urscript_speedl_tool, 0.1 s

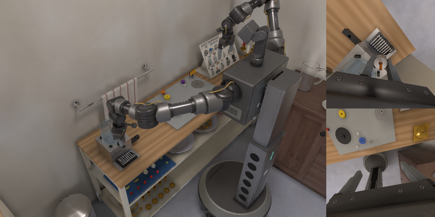R 374 917 1565, 0 100 0, 72 0 70, 110. L -283 1186 1052, 0 100 0, -20 0 -98, 33. Base. Camera 2094, -2 66 75, 100 4 0

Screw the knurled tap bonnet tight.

speedl(in_tool([0.000, 0.000, 0.000, 0.00, 0.00, 0.00]), a=5) # right
rq_move(0) # right
speedl(in_tool([0.000, 0.000, 0.000, 0.01, -0.01, 1.93]), a=5) # left
rq_move(255) # left
set_base([0.000, 0.000, 0.00])
